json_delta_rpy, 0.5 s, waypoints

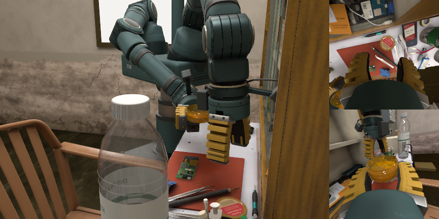R 424 535 129, 57 82 0, 82 -57 0, 53. L 481 668 129, -5 6 -100, 97 22 -4, 58. Camera 887 977 365, -60 -73 -31, -77 64 -1

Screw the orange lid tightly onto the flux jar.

{"right": {"position": {"x": 0.3, "y": 0.5, "z": -0.2}, "rotation": {"roll": 0.0, "pitch": 0.0, "yaw": 0.1}, "grip": 0.49}, "left": {"position": {"x": 5.3, "y": 12.3, "z": -100.9}, "rotation": {"roll": 1.9, "pitch": 0.6, "yaw": -1.2}, "grip": 0.66}}
